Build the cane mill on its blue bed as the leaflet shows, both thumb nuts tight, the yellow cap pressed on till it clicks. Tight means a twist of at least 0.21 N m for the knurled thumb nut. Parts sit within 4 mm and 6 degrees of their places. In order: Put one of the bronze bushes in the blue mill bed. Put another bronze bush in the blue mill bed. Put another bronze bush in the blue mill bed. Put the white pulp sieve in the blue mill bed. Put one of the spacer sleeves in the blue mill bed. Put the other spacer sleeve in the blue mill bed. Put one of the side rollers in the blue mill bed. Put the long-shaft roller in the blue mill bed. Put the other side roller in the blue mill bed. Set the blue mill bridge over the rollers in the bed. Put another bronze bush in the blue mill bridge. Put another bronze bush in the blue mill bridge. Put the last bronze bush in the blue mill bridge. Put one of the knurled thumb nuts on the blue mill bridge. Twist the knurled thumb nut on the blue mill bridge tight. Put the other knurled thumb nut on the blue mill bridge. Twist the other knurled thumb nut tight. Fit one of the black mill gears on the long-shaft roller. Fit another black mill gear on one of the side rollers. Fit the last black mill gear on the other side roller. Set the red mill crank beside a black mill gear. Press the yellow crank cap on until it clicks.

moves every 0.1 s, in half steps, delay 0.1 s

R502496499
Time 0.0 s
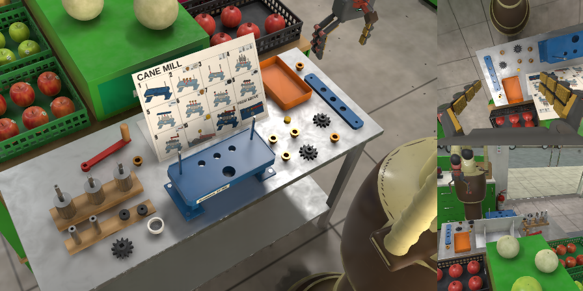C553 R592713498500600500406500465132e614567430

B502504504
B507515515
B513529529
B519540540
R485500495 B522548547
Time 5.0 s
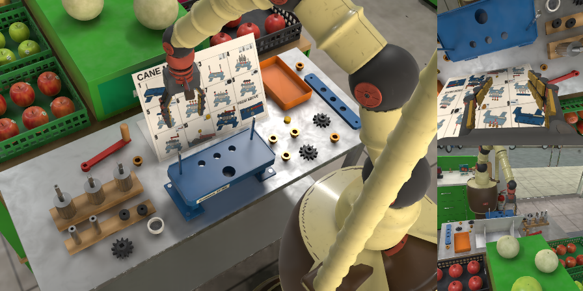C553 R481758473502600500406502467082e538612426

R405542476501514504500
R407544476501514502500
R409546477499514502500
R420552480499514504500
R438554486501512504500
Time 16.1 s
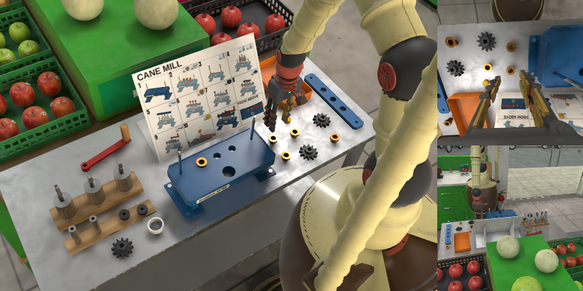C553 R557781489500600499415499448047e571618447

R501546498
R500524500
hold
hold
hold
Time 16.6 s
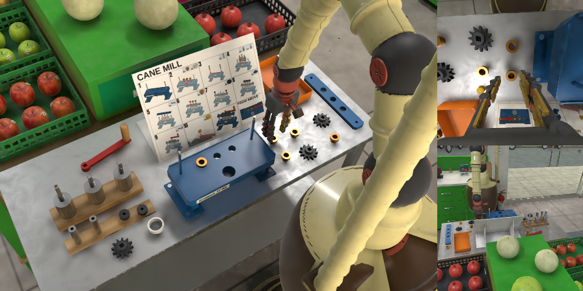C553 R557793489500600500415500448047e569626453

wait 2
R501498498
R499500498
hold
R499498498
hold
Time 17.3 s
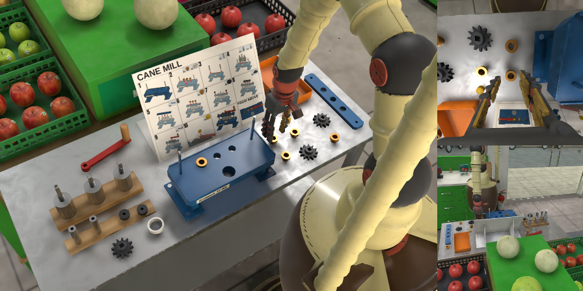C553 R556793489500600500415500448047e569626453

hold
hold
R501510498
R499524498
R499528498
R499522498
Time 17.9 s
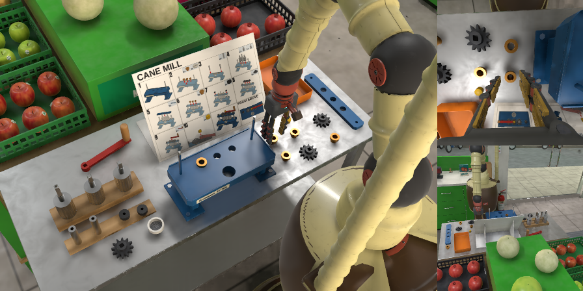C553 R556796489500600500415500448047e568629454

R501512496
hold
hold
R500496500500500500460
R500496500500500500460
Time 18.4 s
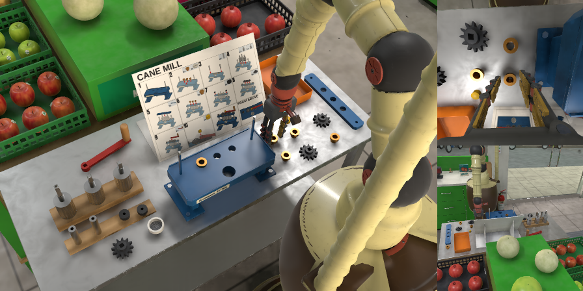C553 R556799488500600500415500448047e567631455

R500498500500500500460
hold
hold
R501496498500500500460
R501496498500500500462
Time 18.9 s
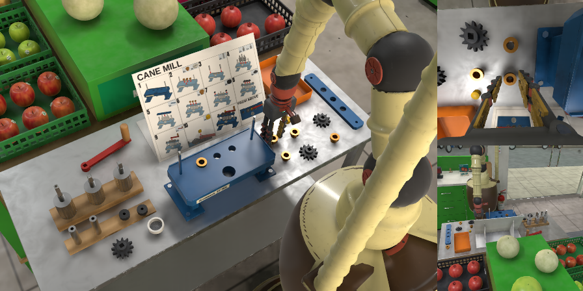C553 R556799489500600500415500448038e567632456

hold
hold
hold
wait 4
R502496499
hold
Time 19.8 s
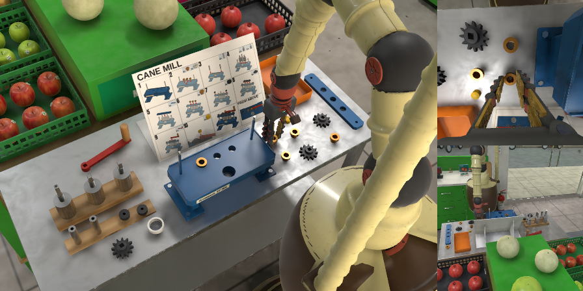C553 R556799489500600500415500448030e567632456

hold
R501496498
hold
R501490498
R501464498
R501434498
R502410488
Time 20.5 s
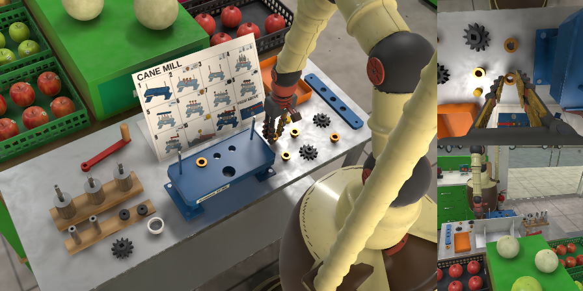C553 R556795489500600500415500448030e568629454

R503400476
R506406454
R508420431
R505438414
R497452405
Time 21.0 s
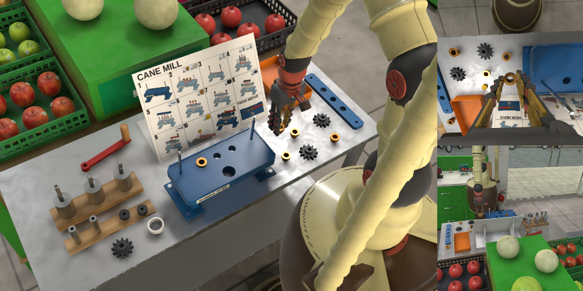C553 R557771477500600501415500448030e572609437

R479472402
R459486408
R432496436
R410502467
R398508499
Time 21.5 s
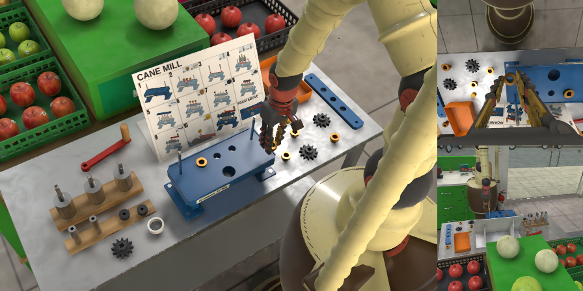C553 R546767456501600501415501448030e568601421

R398508522
R409508531
R424510532
R451518523
R478522512
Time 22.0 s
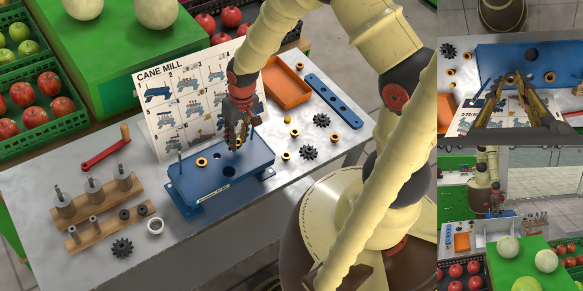C553 R521770462501600499415501448030e554607425

R495516503
R502504499501500502500
R502498499
hold
hold
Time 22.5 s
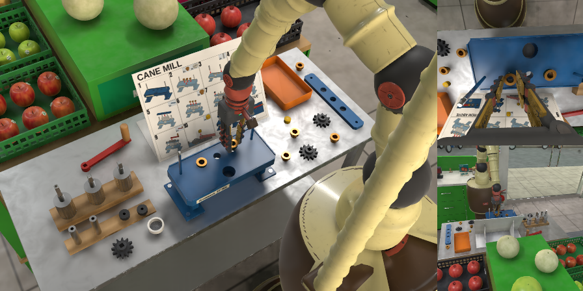C553 R520773463500600500415500448030e551610427

hold
hold
R504496501
hold
hold
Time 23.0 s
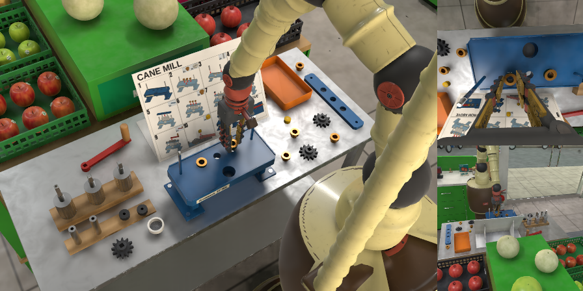C553 R520773463500600500415500448030e551611427

hold
R502498501
R502500499
R504502499
R504504499
R502506501
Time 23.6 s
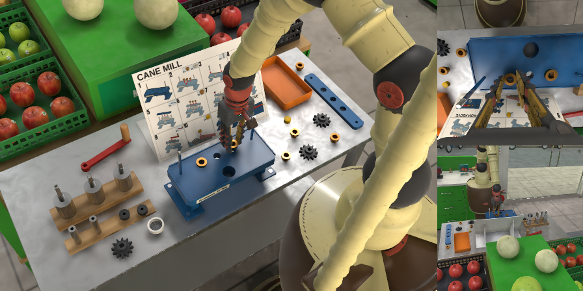C553 R520774463500600500415500448030e551611427

R502508501
R502508499
R502506499
R502506499
R504506499
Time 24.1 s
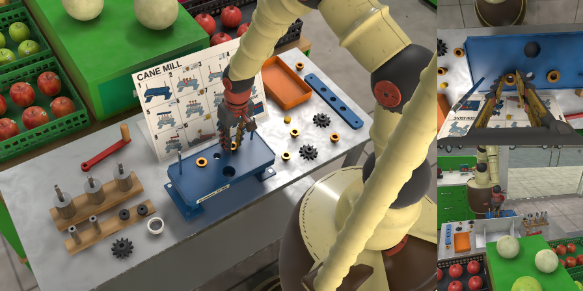C553 R520777463500600500415500448030e550613429

R504504499500500500514
hold
hold
hold
hold
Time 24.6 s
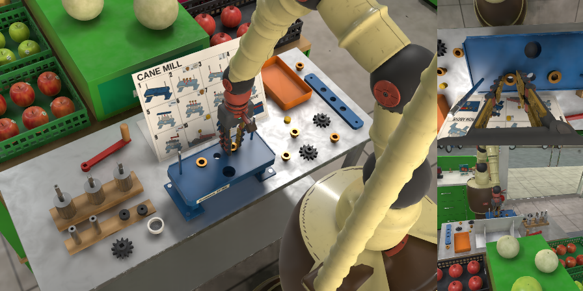C553 R520778463500600500415500448031e549614429

hold
hold
hold
hold
hold
R506476493
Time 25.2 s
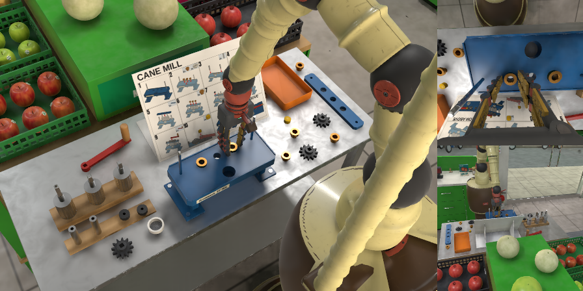C553 R520778463500600500415500448043e549614429

R515456486
R539456466500500500503
R568472447500500500504
R588482455
R599488482
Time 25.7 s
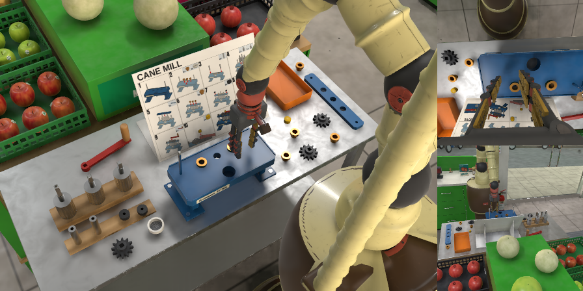C553 R530770455500600500415500448045e556606423

R597496518
R593502546
R585506565
R582512568
R575530558
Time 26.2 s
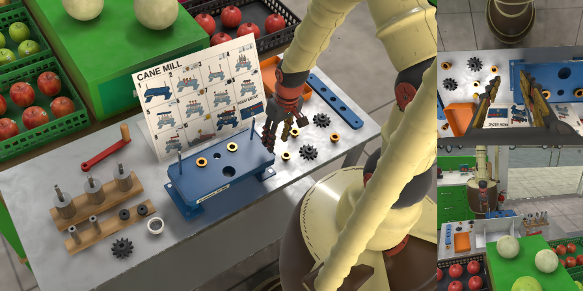C553 R554770464499600500415499448048e570604427

R565552540
R539572522
R516580509
R504570501
R501548498
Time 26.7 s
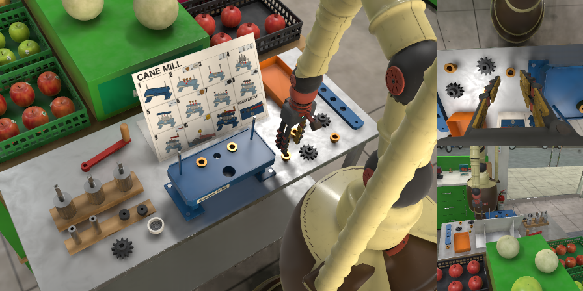C553 R566787472500600499415499448048e575616443

R501524498
R501508498
hold
hold
hold
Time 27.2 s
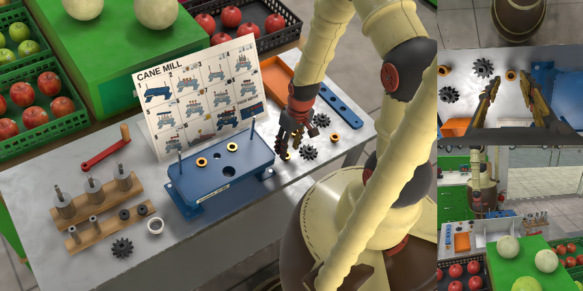C553 R566793472500600500415500448048e573622447

hold
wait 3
R499510498
R499524496
R499528496
R501522498
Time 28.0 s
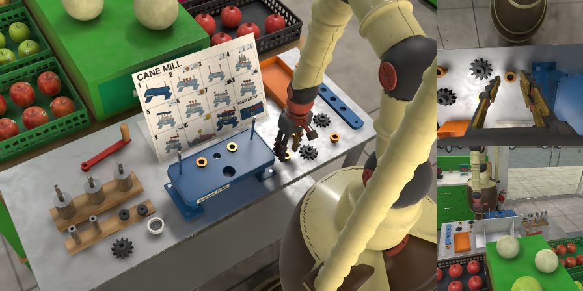C553 R565796471500600500415500448048e572625449

R500512500
R502502499
hold
R501496496500500500460
R501498498500500500460
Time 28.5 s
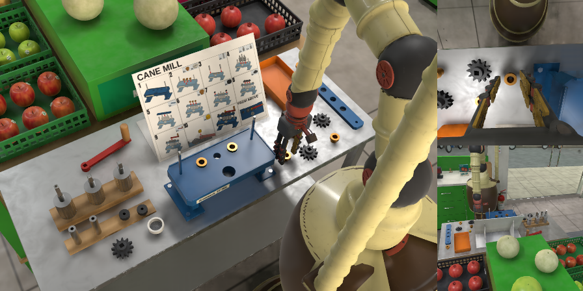C553 R565799471500600500415500448048e572628450

R500498500500500500460
hold
hold
R501496496500500500460
R501496498500500500460
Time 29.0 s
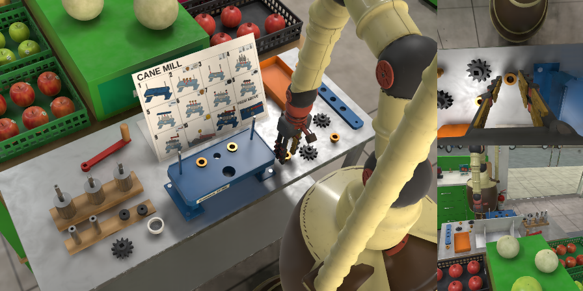C553 R565799471500600500415500448037e572628450

hold
hold
hold
hold
hold
R501468498
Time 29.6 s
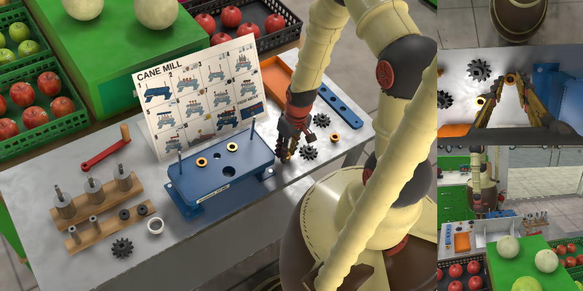C553 R565799471500600500415500448030e572628450

R501436498
R501410498
R502402494
R491400489
R478406477
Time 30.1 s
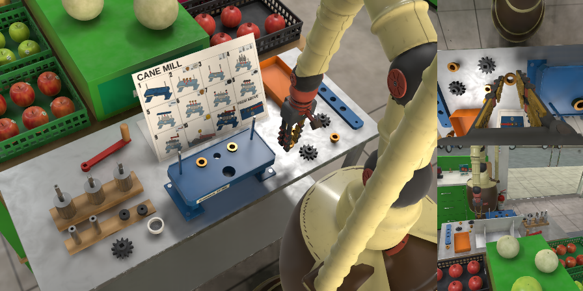C553 R565780471500600501415500448030e575614440

R458428458
R440452442
R427472438
R417484442
R410492452
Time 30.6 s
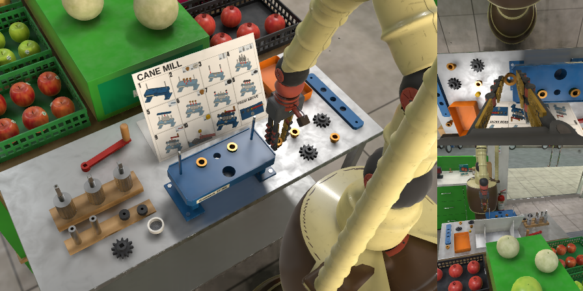C553 R550766458501600501415501448030e571601422

R406496466
R402498479
R400502491
R400504506
R406510516
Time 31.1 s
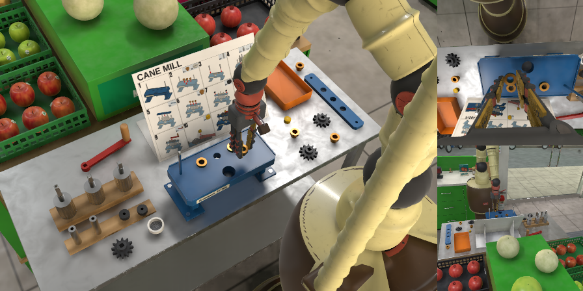C553 R524766452501600500415501448030e557603417

R424514517
R446518513
R472520508
R491524503
R500516500
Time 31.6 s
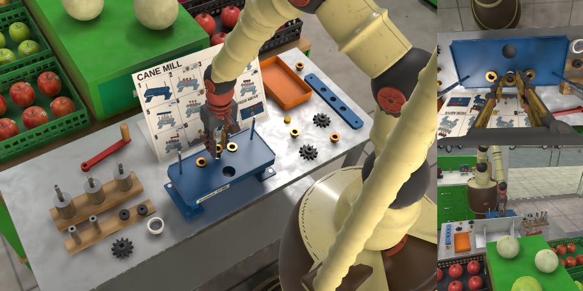C553 R508771456500600500415500448030e546609421

R502506499
hold
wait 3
R502496501
R504496501
hold
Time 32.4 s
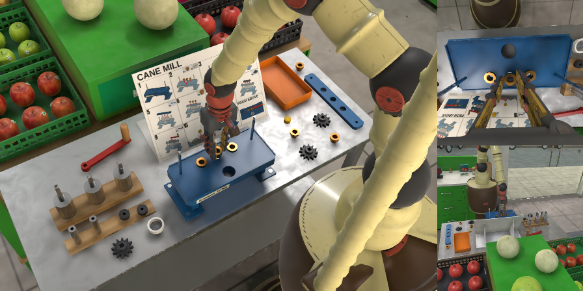C553 R508773456500600500415500448030e545611422

hold
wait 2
R502498499
R502502499
R502506499
R502506499
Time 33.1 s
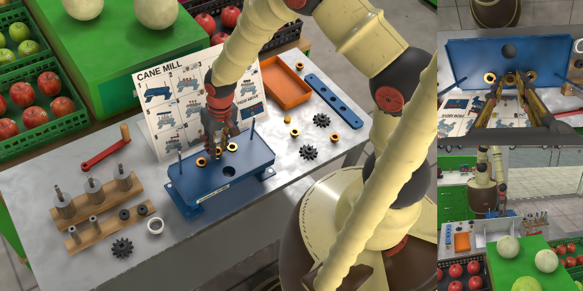C553 R509774456500600500415500448030e545612422

R502506499
R504506499
R504506499
R502506499
R502506499
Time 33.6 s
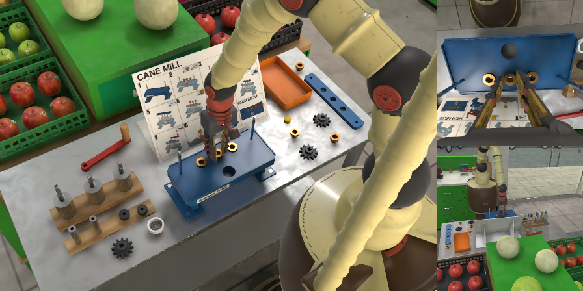C553 R509776456500600500415500448030e543613423

R502506499502500501514
hold
hold
hold
hold
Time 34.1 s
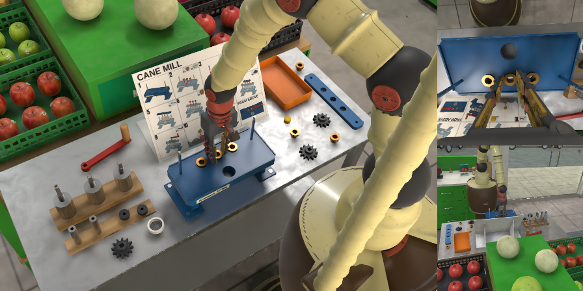C553 R509777456500600501415500448033e543614424

hold
hold
hold
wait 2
R500474492
R497452480500500500509
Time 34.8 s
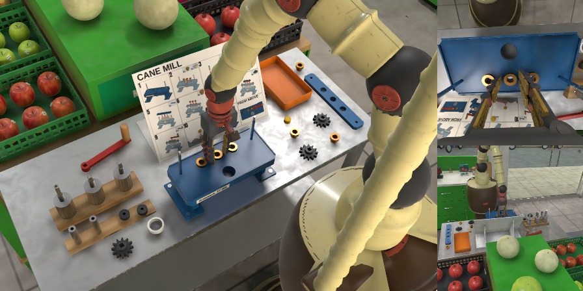C553 R509777456500600501415500448044e543614424

R490454451
R483472418500500500518
R470484403
R460490404498500499514
R448494409
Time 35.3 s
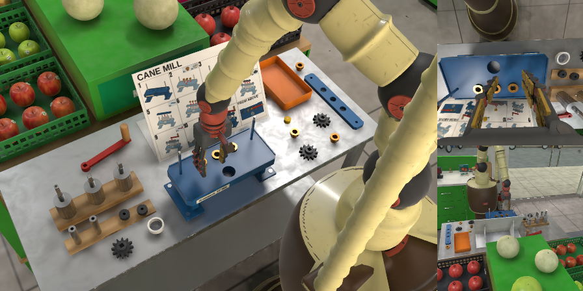C553 R503769437500600501415501448062e543607411

R440498415
R430498421
R421498428
R413504441
R410514450
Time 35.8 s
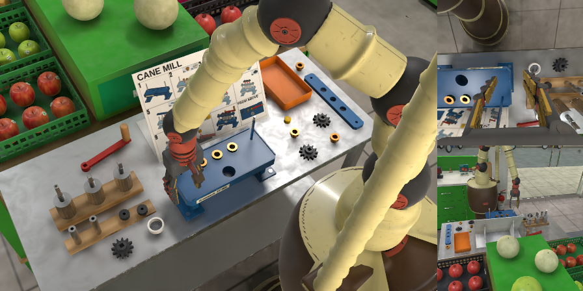C553 R484769416501600501415501448064e534608399

R413532462
R424552473
R451572483
R477578493
R496566499
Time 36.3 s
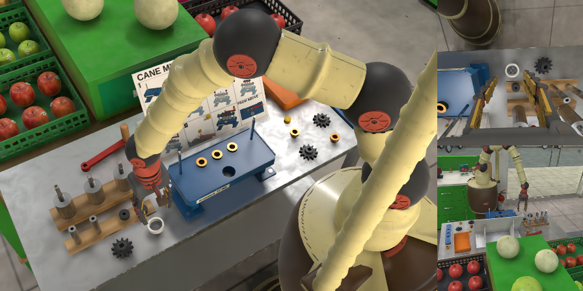C553 R465783408502600500415502448064e518622395

R502546501
R502524499
R502508499
hold
R502498501
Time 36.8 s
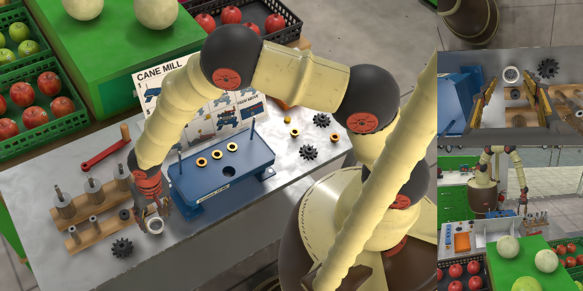C553 R465792408500600500415500448064e513630396

hold
hold
hold
R503510497
R502526494
R504532495
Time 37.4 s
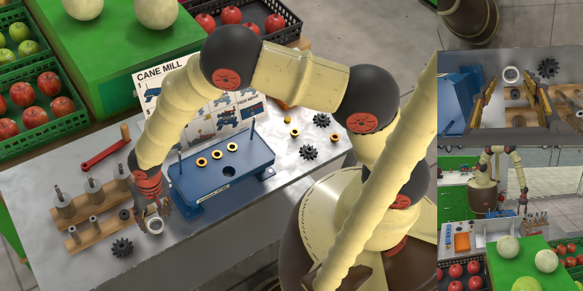C553 R464793408500600500415500448064e512631396

R502524499
R502512501
hold
hold
R504496499499500502460
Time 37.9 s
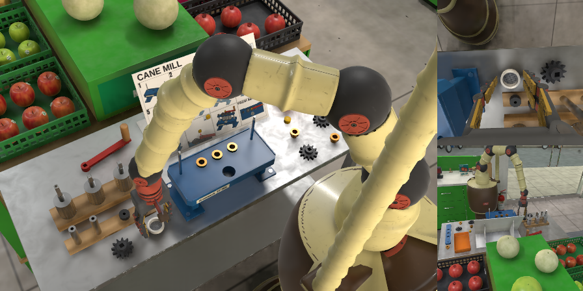C553 R464799408500600500415500448064e509636397

R502496499499500502460
R502496499500502500460
hold
R502498499500500500460
R502496499500498500460
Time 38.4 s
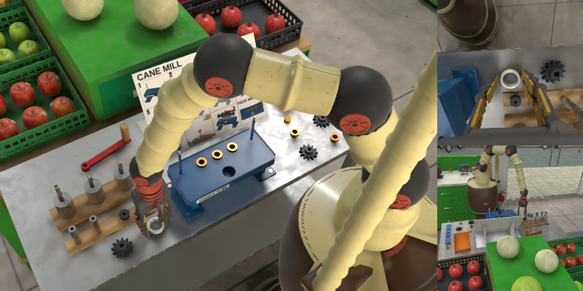C553 R464799408500600500414500448059e510636397

R504496501500500500460
R502496501500500500490
R502496499500500500490
R502496499502500501490
hold
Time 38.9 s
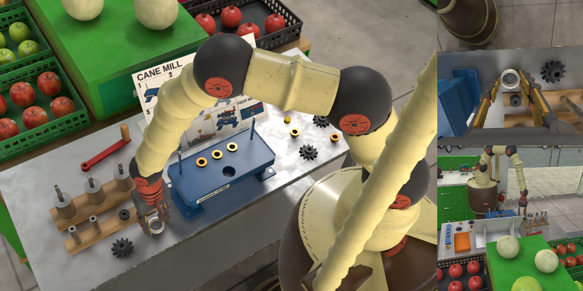C553 R465799408500600500415500448046e509636397

Re486500506
hold
hold
hold
hold
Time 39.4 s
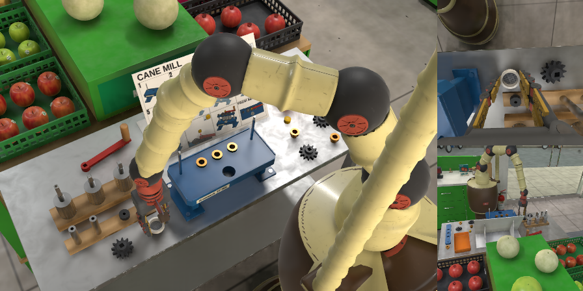C553 R465799408500600501415500448046e509635396

R502464499
R502430501
R507402504
R517396507498500499500
R532398520
